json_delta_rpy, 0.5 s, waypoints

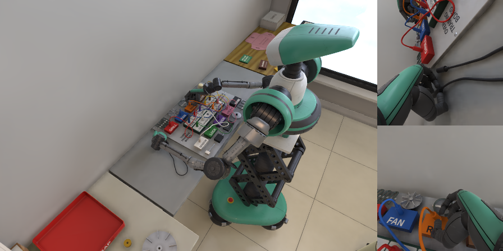R 538 2 863, 9 59 -80, 99 -9 4, 6, tips 20 31 106, 19 59 108, 6 45 63, -10 43 55, -22 42 51. L 525 348 817, 41 11 -90, -24 97 1, 3, tips 18 -34 103, 19 -60 105, 6 -44 71, -9 -40 63, -21 -39 57. Base. Camera -98 951 1942, 37 -55 -75, -83 -56 0

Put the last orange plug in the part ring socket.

{"right": {"position": {"x": -0.5, "y": -2.8, "z": 24.0}, "rotation": {"roll": -20.7, "pitch": 3.8, "yaw": -1.4}, "grip": 0.08, "thumb": {"thumb_x": -2.0, "thumb_y": -0.9, "thumb_z": -0.5}, "index": {"index_x": -1.0, "index_y": 3.0, "index_z": 0.0}, "middle": {"middle_x": 0.0, "middle_y": -1.0, "middle_z": 8.4}, "ring": {"ring_x": 0.1, "ring_y": -3.3, "ring_z": 7.7}, "little": {"little_x": 1.1, "little_y": -2.2, "little_z": 6.3}}, "left": {"position": {"x": -0.2, "y": 0.1, "z": -0.8}, "grip": 0.00, "thumb": {"thumb_x": 0.0, "thumb_y": -5.8, "thumb_z": -0.5}, "index": {"index_x": 0.7, "index_y": 6.1, "index_z": -0.9}, "middle": {"middle_x": 0.1, "middle_y": -0.1, "middle_z": -6.0}, "ring": {"ring_x": -0.1, "ring_y": -0.9, "ring_z": -5.6}, "little": {"little_x": 0.5, "little_y": 0.0, "little_z": -3.8}}, "base": {"forward": -0.1, "left": -0.2, "turn_left": 0.0}}
